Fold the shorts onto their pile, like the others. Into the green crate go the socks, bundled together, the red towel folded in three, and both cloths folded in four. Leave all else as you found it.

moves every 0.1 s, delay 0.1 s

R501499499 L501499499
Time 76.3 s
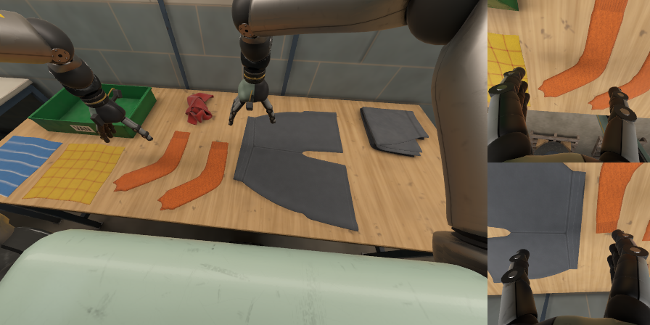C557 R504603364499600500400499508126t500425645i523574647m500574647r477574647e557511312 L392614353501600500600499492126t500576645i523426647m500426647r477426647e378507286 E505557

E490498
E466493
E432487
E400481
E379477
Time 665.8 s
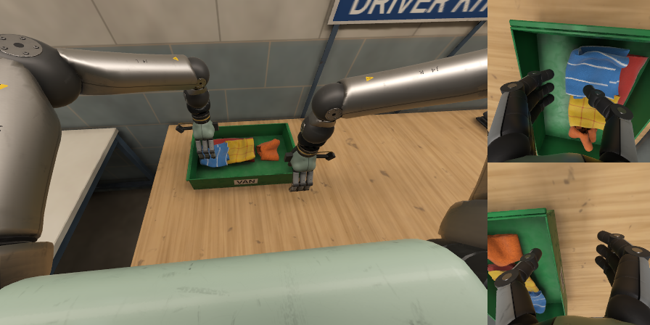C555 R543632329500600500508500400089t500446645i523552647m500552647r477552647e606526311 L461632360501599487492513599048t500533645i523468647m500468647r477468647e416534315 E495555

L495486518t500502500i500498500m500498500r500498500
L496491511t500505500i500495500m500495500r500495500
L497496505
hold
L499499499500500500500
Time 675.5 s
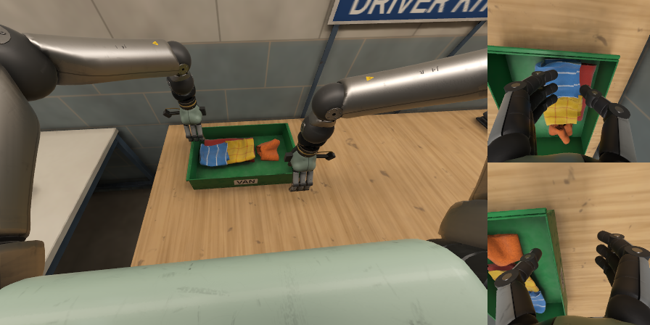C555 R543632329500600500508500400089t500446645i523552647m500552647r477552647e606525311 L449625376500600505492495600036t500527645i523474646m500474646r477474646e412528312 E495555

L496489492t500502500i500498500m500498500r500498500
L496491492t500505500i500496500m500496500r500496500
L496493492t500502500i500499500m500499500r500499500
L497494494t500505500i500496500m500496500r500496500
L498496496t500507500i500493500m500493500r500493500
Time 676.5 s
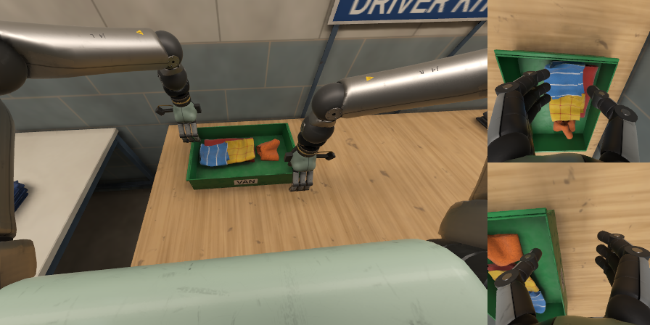C555 R543632329500600500508500400089t500446645i523552647m500552647r477552647e606525311 L447619372500600505492495600059t500539645i523462647m500463646r477463646e407524309 E495555

R501496497t500499500i500501500m500501500r500501500 L498499491i500498500
R501495495t500498500i500502500m500502500r500502500 L497498486t500504500i500496500m500496500r500496500
R501494494t500499500i500501500m500501500r500501500 L497497482t500501500i500498500m500498500r500498500
R502493494t500497500i500503500m500503500r500503500 L496497481499500500500t500504500i500496500m500496500r500496500
R502493495t500498500i500501500m500501500r500501500 L497498481t500502500i500499500m500499500r500499500
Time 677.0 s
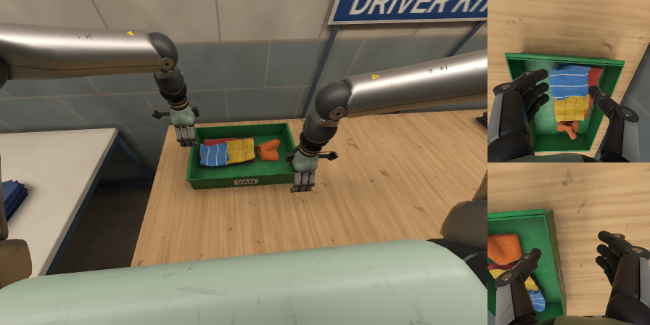C555 R544629328500600500508500400091t500445645i523553647m500553647r477553647e607525309 L446619366499600505492495600064t500542645i523460646m500460646r477460646e402523307 E495555

R502493495t500496500i500504500m500504500r500504500 L497498481t500505500i500496500m500496500r500496500
R502493495t500499500i500501500m500501500r500501500 L496497481t500502500i500499500m500499500r500499500
R502494495t500496500i500504500m500504500r500504500 L496497481t500504500i500496500m500496500r500496500e491496493
R502494494t500499500i500501500m500501500r500501500 L497497481499500499500t500501500i500499500m500499500r500499500e491496493
R502493494t500495500i500504500m500504500r500504500 L497497481t500504500i500496500m500495500r500495500
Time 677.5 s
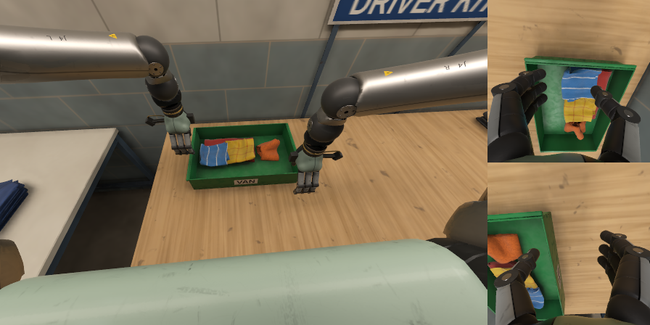C555 R545626325500600500508500400098t500442645i523557647m500557647r477557647e609523307 L444618356499600504492496600072t500546645i523456647m500456647r477456647e396522303 E495555

R502493495t500498500i500501500m500501500r500501500 L496497481499500500500t500501500i500499500m500499500r500499500
R502493495t500495500i500504500m500504500r500504500 L496498481t500505500i500496500m500496500r500496500
R502493495t500499500i500501500m500501500r500501500 L497498482499500500500t500502500i500499500m500499500r500499500
R502493495t500496500i500504500m500504500r500504500 L497497481t500505500i500496500m500496500r500496500
R502494494t500499500i500501500m500501500r500501500 L497497481t500501500i500499500m500499500r500499500
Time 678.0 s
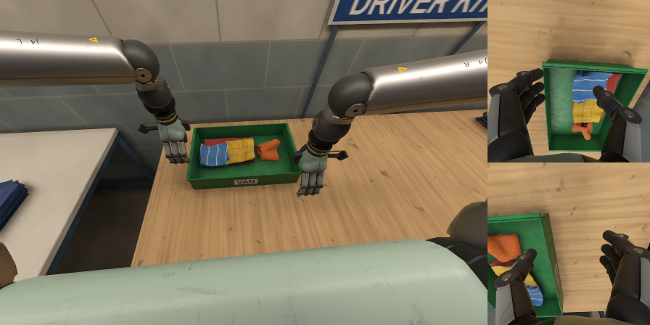C555 R547623323500600500508500400105t500438645i523560647m500560647r477560647e611522305 L442617346500600503492497600079t500549645i523453647m500453647r477453647e390521298 E495555

R502494494t500496500i500504500m500504500r500504500 L497497481t500504500i500496500m500496500r500496500
R503493495t500499500i500501500m500501500r500502500 L496497481499500500500t500501500i500499500m500499500r500499500
R503493495t500496500i500504500m500504500r500504500 L496498481t500504500i500496500m500496500r500496500
R502493495t500499500i500501500m500501500r500501500 L497498481t500501500i500499500m500499500r500499500
R502493494t500496500i500504500m500504500r500504500 L497497481499500500500t500504500i500496500m500496500r500496500
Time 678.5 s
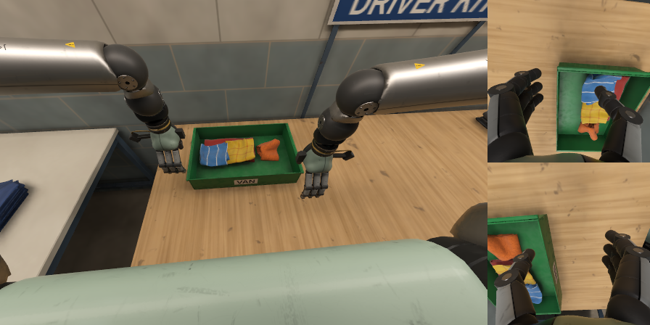C555 R548619321500600500508500400114t500434645i523565647m500565647r477565647e614521302 L441616336500600502492498600086t500553645i523449647m500449647r477449647e384521294 E495555

R502493494t500499500i500501500m500501500r500501500 L497497482t500501500i500499500m500499500r500499500e494497493
R502494495t500496500i500504500m500504500r500504500 L497497481t500504500i500496500m500496500r500496500e496491491
R502494495t500498500i500501500m500501500r500501500 L497497481t500501500i500499500m500499500r500499500e496488490
R502493494t500495500i500504500m500504500r500504500 L496497481499500500500t500504500i500496500m500496500r500496500e495492491
R502493495t500499500i500501500m500501500r500501500 L497498481t500501500i500499500m500499500r500499500e494497492
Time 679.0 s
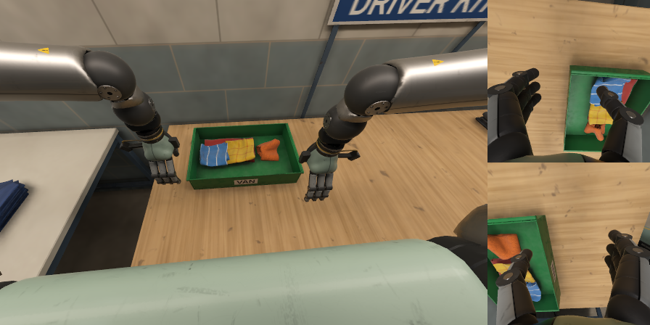C555 R549616318500600500508500400122t500430645i523569647m500569647r477569647e616520300 L439614326500600502492498600092t500555645i523446647m500446647r477446647e381518288 E495555

R502494495499501500500t500496500i500504500m500504500r500504500 L497498481t500505500i500496500m500496500r500496500e493500492
R502494495t500499500i500501500m500501500r500501500 L497497482499500500500t500502500i500499500m500499500r500499500e493500492
R502495496500500500500t500497500i500503500m500503500r500503500 L497497487t500505500i500496500m500496500r500496500
R501496497 L498499491t500507500i500493500m500494500r500494500
Rr500501500 Lt500510500i500490500m500490500r500491500
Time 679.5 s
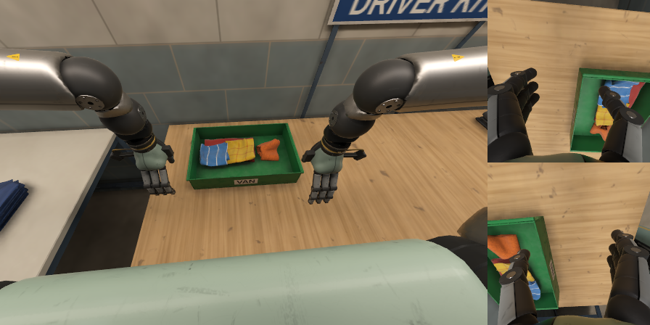C555 R550613317500600500508500400126t500425645i523574647m500574647r477574647e618519297 L437613318500600500492500600101t500560645i523442647m500442647r477442647e377516284 E495555

R500499499 Lt500511500i500489500m500489500r500489500
L500499499t500508501i500491500m500489500r500489500
Lt500505501i500493500
Lt500505500m500497500
hold
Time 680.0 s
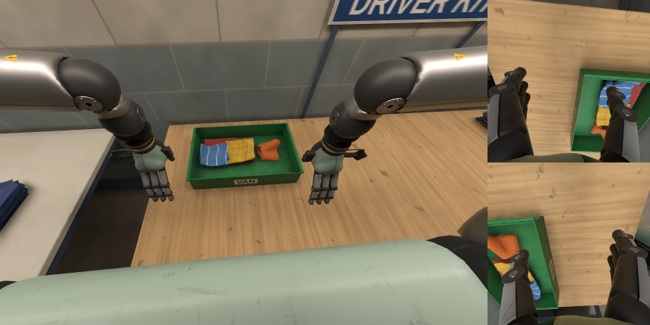C555 R550613316500600500508500400126t500424645i523574647m500574647r477574647e618519297 L437613317500600500492500600126t500573646i523426647m500426647r477426647e377516283 E495555

L501499499
hold
hold
hold
hold
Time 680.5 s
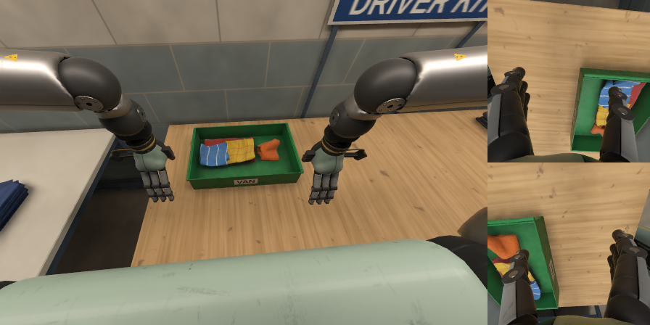C555 R550613316500600500508500400126t500424645i523574647m500574647r477574647e618519297 L438613318500600500492500600126t500576645i523426647m500426647r477426647e377516283 E495555

hold
hold
hold
hold
hold
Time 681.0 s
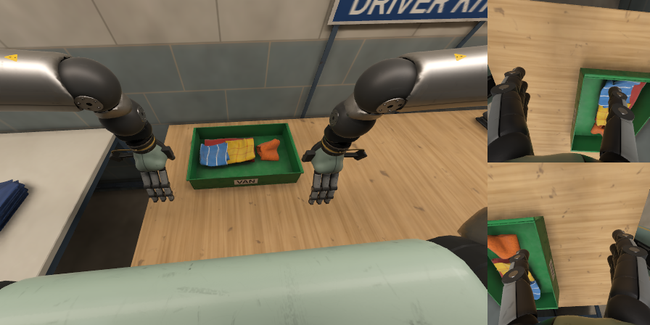C555 R550613316500600500508500400126t500424645i523574647m500574647r477574647e618519297 L438613317500600500492500600126t500576645i523426647m500426647r477426647e377516283 E495555

done
